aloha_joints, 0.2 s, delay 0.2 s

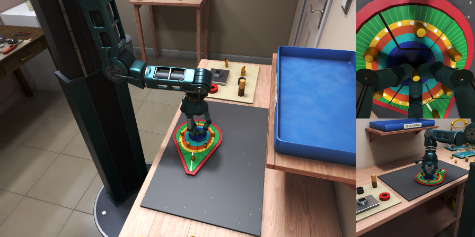R joints -35 -3 91 24 -106 53, 281 170 43, 18 -4 -98, 95 -26 18, 9, tips 0 -13 151, 11 6 151, -11 6 152. Torso joints 836. Base. Camera 763 -339 723, -57 49 -66, 69 72 -6
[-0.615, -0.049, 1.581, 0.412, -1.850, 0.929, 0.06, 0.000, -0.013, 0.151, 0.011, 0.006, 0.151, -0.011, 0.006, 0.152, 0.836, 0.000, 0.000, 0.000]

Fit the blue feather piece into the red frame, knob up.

[-0.615, -0.048, 1.569, 0.411, -1.840, 0.923, 0.07, 0.000, -0.014, 0.151, 0.012, 0.006, 0.151, -0.012, 0.006, 0.152, 0.836, 0.000, 0.000, 0.000]
